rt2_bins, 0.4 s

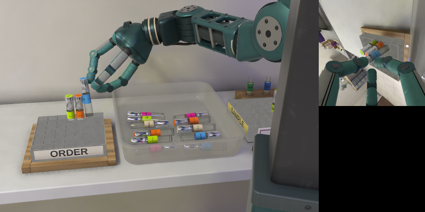R 258 450 114, -48 57 -67, -37 -82 -43, 13, tips 0 -16 152, 12 7 151, -13 7 151. Base. Camera -459 135 427, 88 21 -43, 24 -97 1

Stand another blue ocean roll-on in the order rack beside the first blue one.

0 128 128 128 128 128 128 193 128 128 128 129 128 128 128 128 128 128 128 128
